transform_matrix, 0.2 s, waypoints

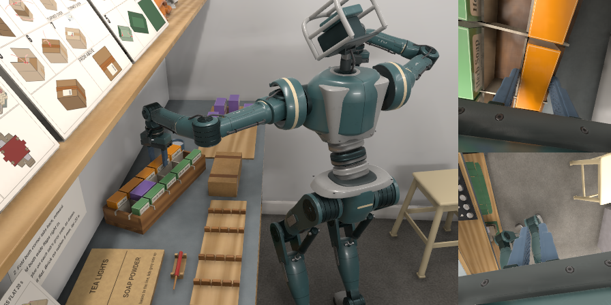R 369 -274 250, 1 -1 -100, -27 -96 1, 15. L 239 650 89, 1 0 -100, 70 71 0, 46. Base. Camera -1223 850 943, 82 -27 -49, -33 -94 -3
right matrix: 0.962 -0.273 0.008 0.369 -0.273 -0.962 -0.010 -0.274 0.010 0.008 -1.000 0.250; gripper: 0.015
left matrix: -0.713 0.701 0.007 0.239 0.701 0.713 -0.001 0.650 -0.005 0.004 -1.000 0.089; gripper: 0.046
base: 0.000 0.000 0.000

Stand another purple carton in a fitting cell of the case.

left matrix: -0.713 0.701 0.006 0.240 0.701 0.713 0.000 0.648 -0.005 0.004 -1.000 0.103
